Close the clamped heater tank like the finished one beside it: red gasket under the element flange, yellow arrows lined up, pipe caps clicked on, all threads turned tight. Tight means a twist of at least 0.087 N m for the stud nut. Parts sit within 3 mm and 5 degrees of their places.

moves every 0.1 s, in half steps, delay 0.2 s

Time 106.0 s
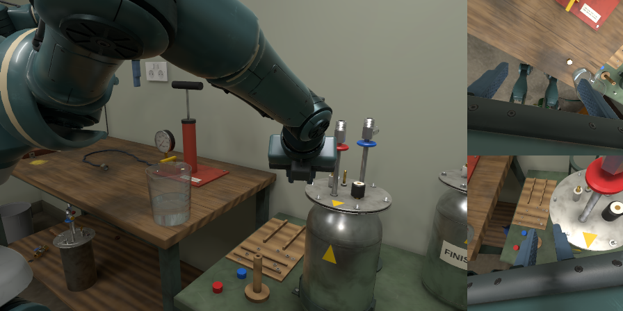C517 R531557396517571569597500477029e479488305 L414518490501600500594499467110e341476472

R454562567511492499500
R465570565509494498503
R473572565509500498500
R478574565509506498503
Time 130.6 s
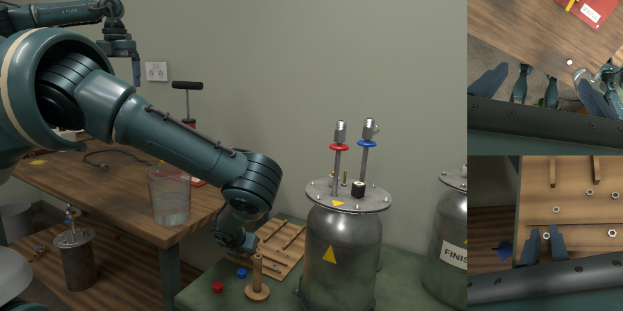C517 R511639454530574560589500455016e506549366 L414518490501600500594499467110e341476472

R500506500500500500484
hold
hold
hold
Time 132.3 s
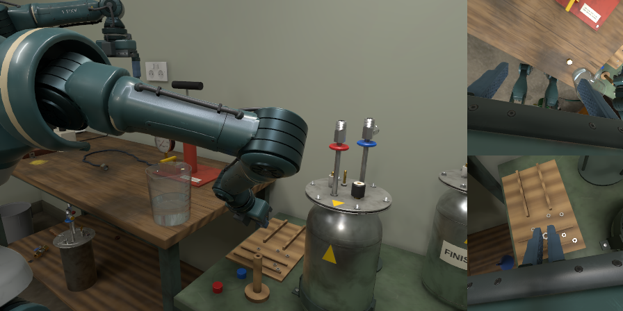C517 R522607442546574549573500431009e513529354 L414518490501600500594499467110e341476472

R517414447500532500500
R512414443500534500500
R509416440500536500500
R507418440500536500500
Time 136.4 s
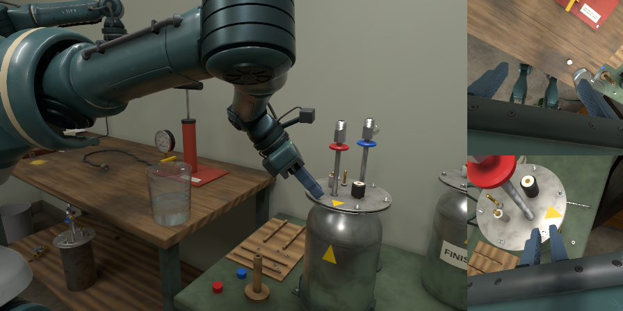C517 R544564392566574494490500400014e502494326 L414518490501600500594499467110e341476472

R464500514
R456500503
R468504494
R503504486
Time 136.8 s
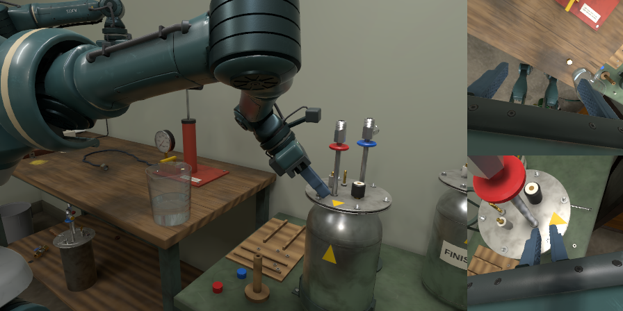C517 R544564393567574492489499401014e504496328 L415518490501600500594499467110e341476472

R538502487
R544500497
R527502507
R494502515
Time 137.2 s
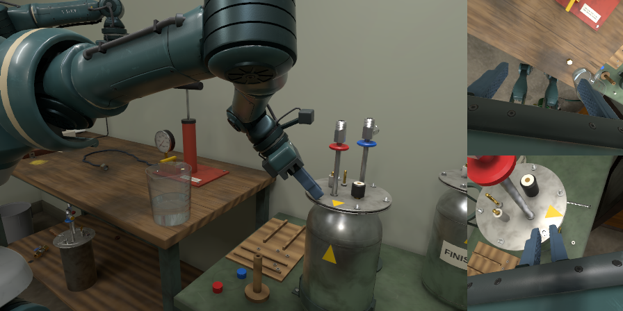C517 R544564392567574493490500401014e503494327 L414518490501600500594499467110e341476472

R462500513
R453500505
R470500495
R505500487
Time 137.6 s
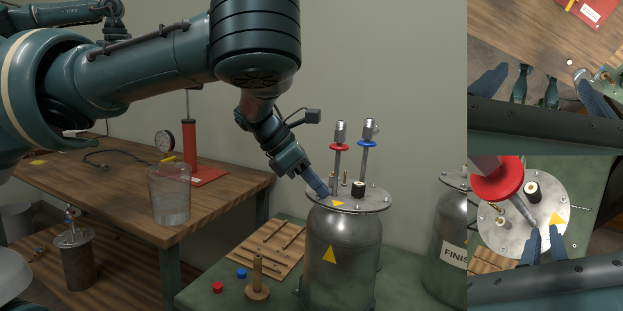C517 R544564393567574492489499401015e504495328 L415518490501600500594499467110e341476472

R538500487
R544500497
R528502505
R494502515
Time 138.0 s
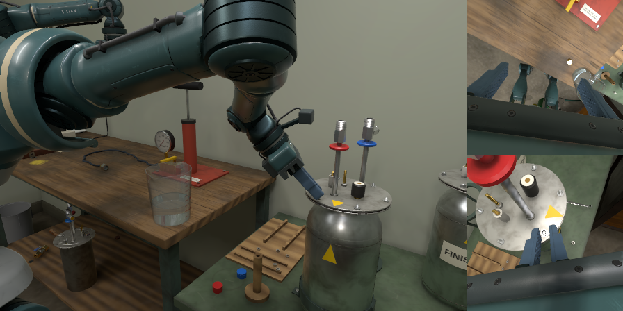C517 R544564392567574493490500401014e502494327 L414518490501600500594499467110e341476472

R462498513e506514501
R455500505
R470500495
R503500486
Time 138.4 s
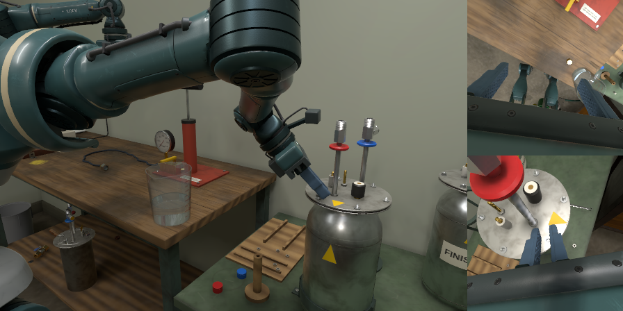C517 R544564393567574492489499401015e504495328 L415518490501600500594499467110e341476472

R538500487
R544502497
R527502507
R494500515
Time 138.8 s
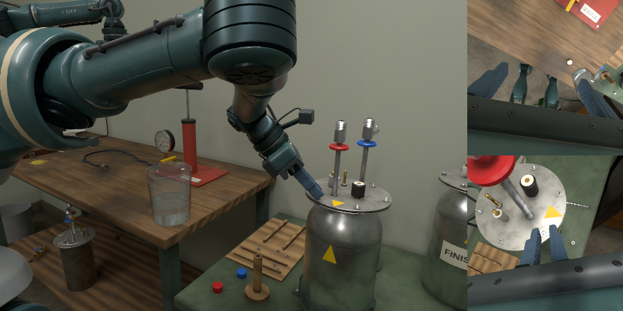C517 R544564392567574493490500401014e503494327 L414518490501600500594499467110e341476472

R462498513
R456500503
R470502495
R505500487
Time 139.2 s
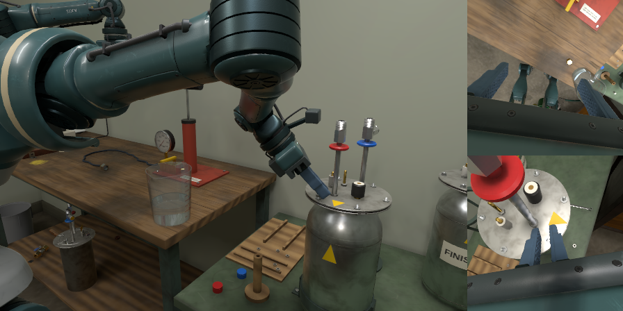C517 R544564393567574492489499401015e504495328 L415518490501600500594499467110e341476472

R536500486
R542502496
R527502507
R509502515
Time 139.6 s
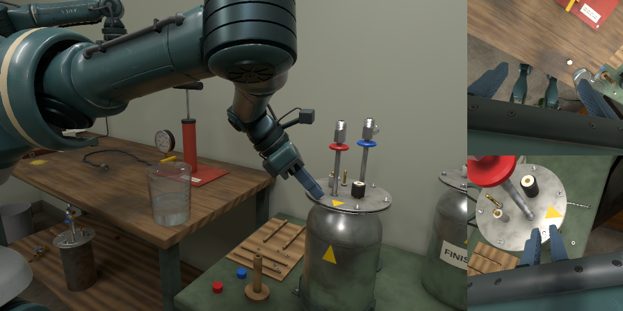C517 R544564392567574493490500401015e503494327 L414518490501600500594499467110e341476472

hold
hold
hold
R475498502
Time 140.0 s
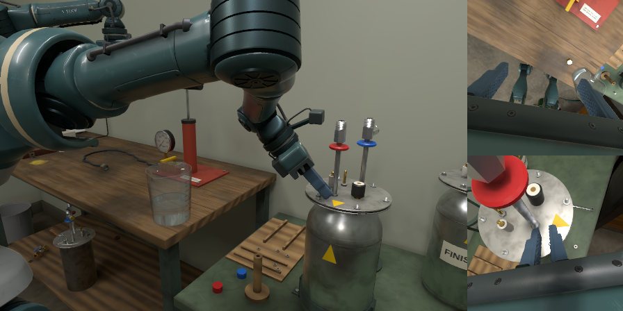C517 R547565393566574493489500401014e504495328 L414518490501600500594499467110e341476472

R454498503
R455502497
R484500490
R522502487
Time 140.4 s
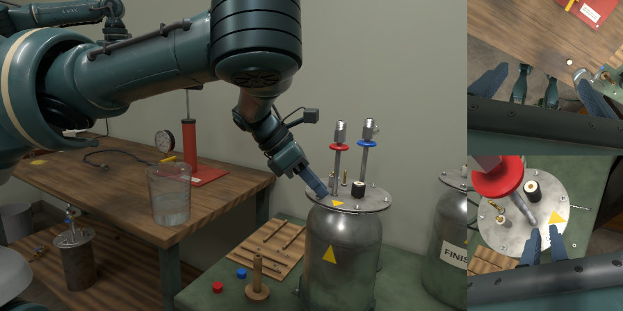C517 R543564393567574492489499401014e504495328 L415518489501600500594499467110e341476472

R545502493e498502493
R537502501
R512502511
R477500517
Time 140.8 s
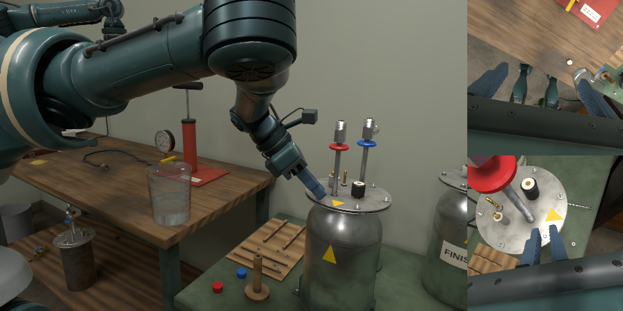C517 R545564392567574493490500401014e503494327 L414518490501600500594499467110e341476472

R456498510
R459502498
R486500490
R522500487
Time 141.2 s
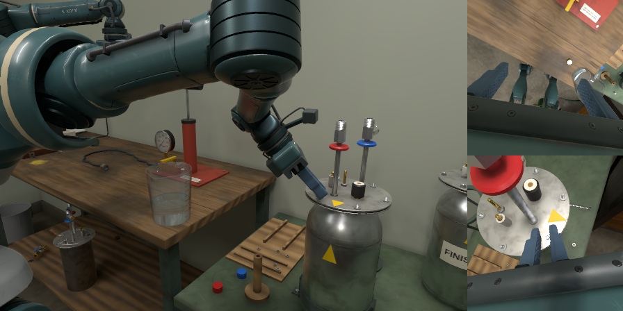C517 R543564393567574492489499401014e504495328 L415518490501600500594499467110e341475472

R544502490
R537502501
R514502512
R480500516
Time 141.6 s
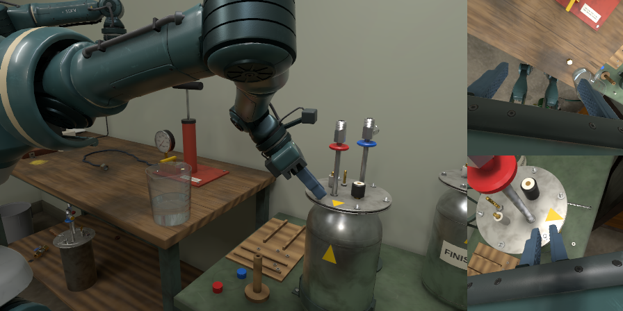C517 R545564392567574493490500401014e503494327 L414518490501600500594499467110e341475472

R457498508
R459500498
R486500490
R522500487
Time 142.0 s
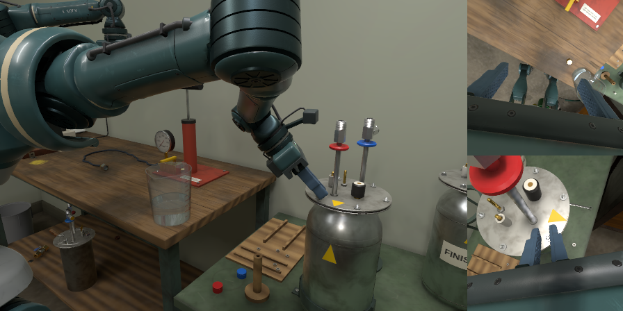C517 R543565393567574492489499401014e504495328 L415518490501600500594499467110e341475472

R543500492
R534502502
R512502511
R480500516e507518504
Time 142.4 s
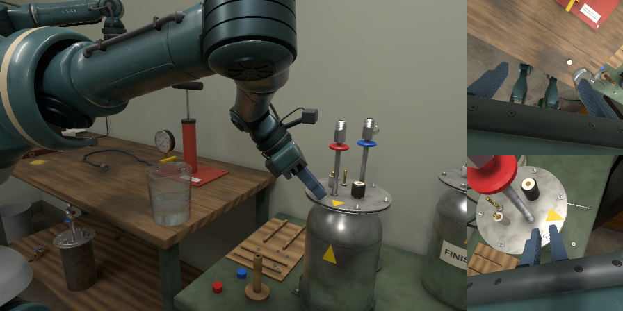C517 R545564392567574493490500401014e503493327 L414518490501600500594499467110e341475472

R459498508e502510499
R461502499
R486500490
R520500484
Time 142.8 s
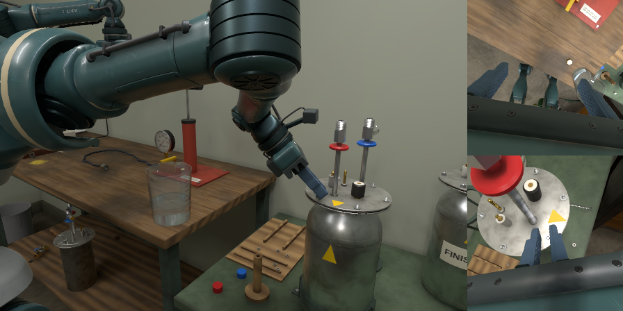C517 R543564393567574492489499401014e504496328 L415518490501600500594499467110e341476472

R542502490
R537502501
R511504513
R478500515
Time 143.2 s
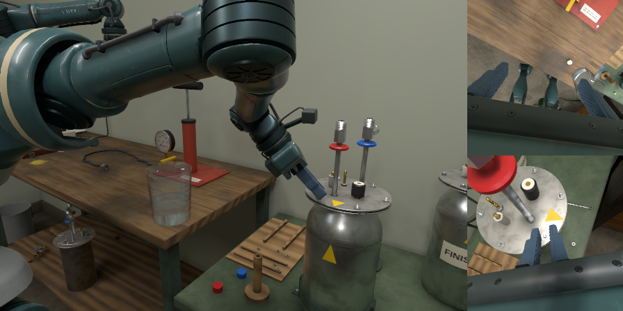C517 R545564392567574493490500401014e502494327 L414518490501600500594499467110e341476472

R459498508
R463502499
R488500489
R520500484
